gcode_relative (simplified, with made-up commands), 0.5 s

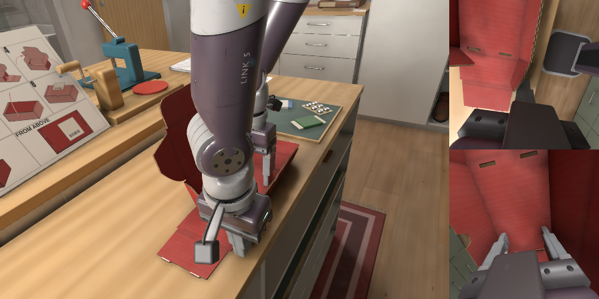R 452 -45 15, 0 1 -100, 100 1 0, 70. L 373 139 20, 1 -18 -98, -100 -1 -1, 0. Base. Camera 206 411 407, 48 -70 -53, -85 -52 -7

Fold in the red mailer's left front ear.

T1 G91 G1 X0.0 Y0.0 Z0.0 A0.0 B0.0 C0.0 S69.8
T2 G91 G1 X47.5 Y-29.7 Z3.1
